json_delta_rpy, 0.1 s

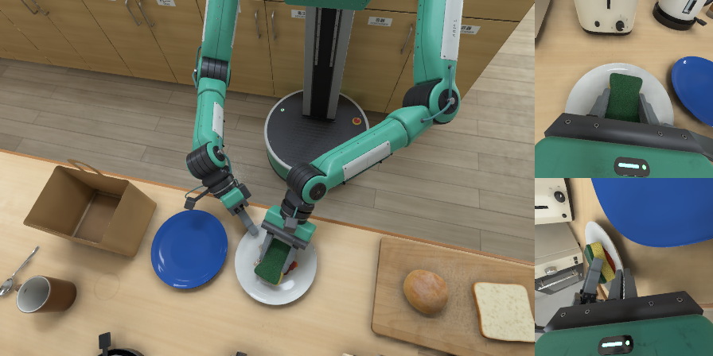R 780 -54 23, 51 61 -60, -38 -47 -80, 4. L 844 21 39, 75 -21 -63, -26 -97 0, 49. Camera 949 99 771, -38 -18 -91, -25 96 -9

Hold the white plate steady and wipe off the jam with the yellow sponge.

{"right": {"grip": 0.00}, "left": {"position": {"x": -2.1, "y": -1.4, "z": 0.1}, "grip": 0.44}}
